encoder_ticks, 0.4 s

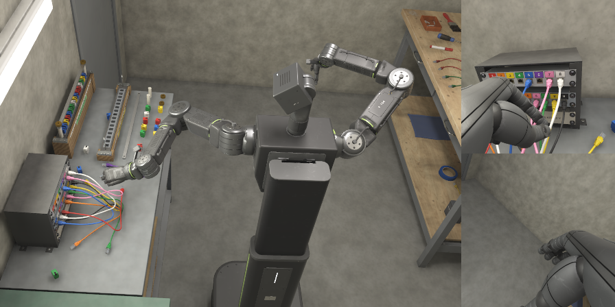R joints 126 44 -113 108 82 -68 65, 547 -159 352, 0 0 -100, 100 0 0, 81, tips 13 -10 103, 18 89 104, 3 90 105, -11 90 102, -24 88 86. L joints 70 32 115 127 -9 -81 -42, 75 669 182, 46 41 -79, 45 -87 -20, 0, tips 13 -34 104, 14 -43 105, 5 -37 60, -8 -34 53, -18 -33 48. Torso joints 813. Base. Camera -1159 343 1588, 70 -7 -71, -2 -100 8
3487,2552,767,3278,2982,1269,2792,81,13,-10,103,18,89,104,3,90,105,-11,90,102,-24,88,86,2839,2417,3353,3492,1941,1127,1575,0,13,-34,104,14,-43,105,5,-37,60,-8,-34,53,-18,-33,48,813,0,0,2048

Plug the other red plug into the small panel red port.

3488,2552,768,3277,2984,1269,2791,81,13,-10,103,18,89,104,3,90,105,-11,90,102,-24,88,86,3319,2689,3417,3449,1817,1109,884,0,13,-37,103,14,-41,104,5,-37,59,-8,-34,53,-17,-33,47,813,0,0,2048
